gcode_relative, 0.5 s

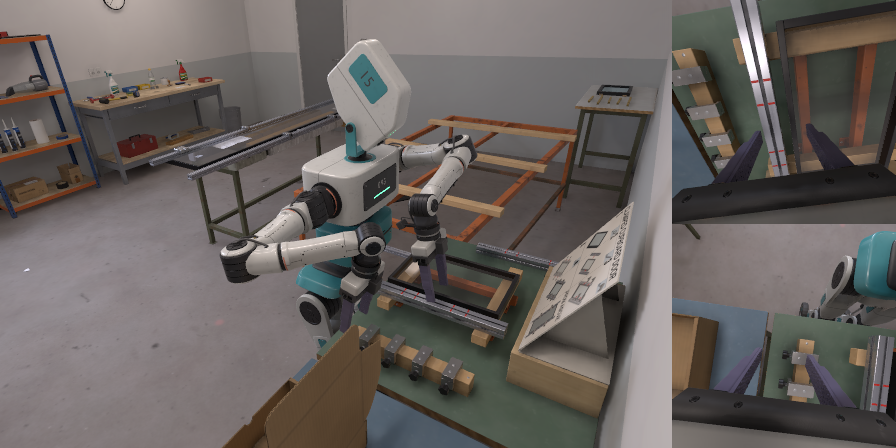R 281 -371 148, -21 0 -98, 0 100 0, 80. L 406 -132 138, 21 0 -98, -1 100 0, 81. Base. Camera 772 -1075 880, -53 71 -47, 81 58 -5

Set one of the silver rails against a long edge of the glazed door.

T2 G91 G1 X-0.1 Y1.0 Z-3.4 A0.0 B0.0 C0.0 S97.8
